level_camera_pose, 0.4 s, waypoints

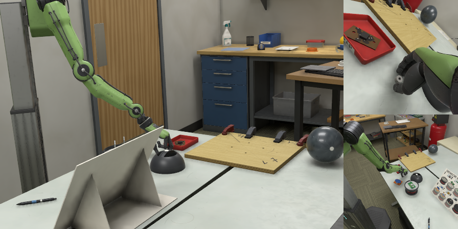R -80 691 1979, 0 100 0, 98 0 -20, 29, tips 15 25 124, 24 69 125, 6 69 125, -10 40 66. Base. Camera 1446, -1 25 97, 100 5 0
R480673745500600500598500480029t500500500i500500500m500500500r500500500 B500500500

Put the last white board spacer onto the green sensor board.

R480673745500600499598500480017t500509499i499494500m500495500r500500499
